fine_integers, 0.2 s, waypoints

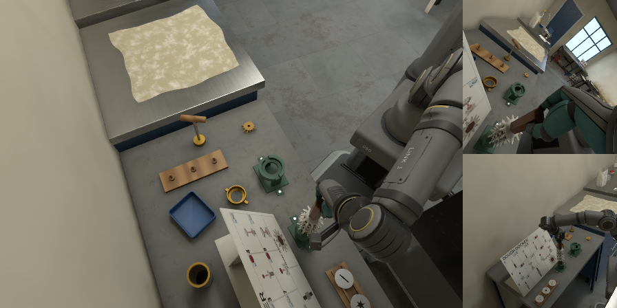R 485 -22 267, 0 0 -100, -61 -79 0, 11, tips 13 22 104, 13 53 105, 6 37 53. Camera 741 7 888, -29 -37 -88, -72 70 -5
48514,-2245,26662,-29714,10095,-54,1060,1283,2184,10435,1315,5282,10539,558,3727,5269

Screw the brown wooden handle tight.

48537,-2261,26658,-28106,14174,75,0,1383,2884,10235,1415,4582,10339,558,3729,5260
